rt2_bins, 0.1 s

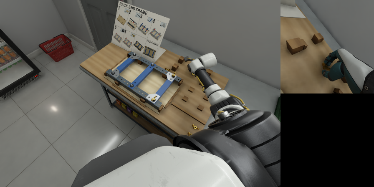R 439 -628 39, 0 0 -100, 74 -67 0, 21, tips 15 29 124, 24 64 125, 6 65 125, -9 40 65, -21 39 59. Base. Head -26 57. Camera 54 -36 709, 48 -23 -84, -44 -90 0

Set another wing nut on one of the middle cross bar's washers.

0 128 128 128 128 128 128 206 127 130 128 128 126 128 128 126 128 128 128 128 128 128 128 128 128 128 128 128
